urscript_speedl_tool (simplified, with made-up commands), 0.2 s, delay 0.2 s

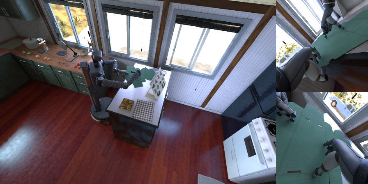R 52 1315 1554, 1 100 0, 9 -1 100, 73, tips 14 -13 123, 15 105 124, 6 44 74, -10 40 66, -21 39 60. L -139 1336 1611, 39 91 13, -87 41 -29, 25, tips 16 -19 107, 16 -74 108, 6 -44 74, -10 -40 66, -22 -39 59. Base. Camera 1327, 3 73 68, 100 -4 0

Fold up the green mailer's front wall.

right: speedl(in_tool([0.000, 0.000, 0.000, 0.00, 0.00, 0.00]), a=5)
right: rq_move(101)
right: set_thumb([0.003, 0.007, 0.001])
right: set_index([0.000, 0.000, 0.000])
right: set_middle([0.000, 0.000, 0.000])
right: set_ring([0.000, 0.000, 0.000])
right: set_little([0.000, 0.000, 0.000])
left: speedl(in_tool([0.001, -0.037, -0.063, -0.50, 0.01, 0.00]), a=5)
left: rq_move(191)
left: set_thumb([0.000, 0.000, 0.000])
left: set_index([0.000, 0.000, 0.000])
left: set_middle([0.000, 0.000, 0.000])
left: set_ring([0.000, 0.000, 0.000])
left: set_little([0.000, 0.000, 0.000])
set_base([0.000, 0.000, 0.00])
